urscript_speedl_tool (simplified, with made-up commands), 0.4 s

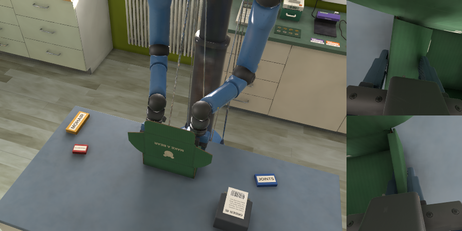R -65 1106 882, -14 88 -45, -95 0 31, 13. L 127 1065 829, -6 98 -21, -95 1 30, 56. Base. Camera 1133, 3 71 71, 100 -4 0

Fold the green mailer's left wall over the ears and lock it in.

right: speedl(in_tool([0.000, 0.000, 0.000, 0.00, 0.00, 0.00]), a=5)
right: rq_move(235)
left: speedl(in_tool([0.003, -0.040, 0.080, 0.01, 0.61, 0.00]), a=5)
left: rq_move(200)
set_base([0.000, 0.001, 0.002])
